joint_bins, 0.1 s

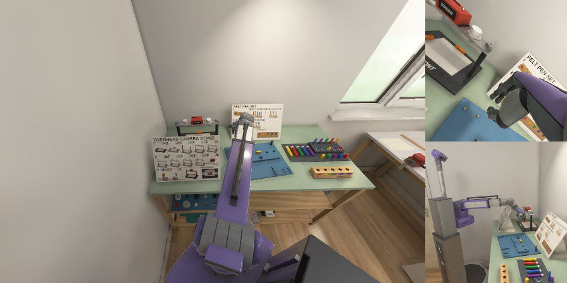R joints 64 93 90 16 -59 -27, 400 -571 1013, 1 0 -100, 76 -65 0, 15, tips 15 32 121, 24 61 123, 7 62 122, -9 31 78, -18 32 70. Torso joints 683. Base. Head -49 44. Camera 10 107 1668, 48 -54 -69, -75 -66 0

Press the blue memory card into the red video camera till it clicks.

136 125 127 134 128 118 43 128 125 130 129 131 129 128 131 129 129 128 129 128 128 129 128 128 128 128 128 128
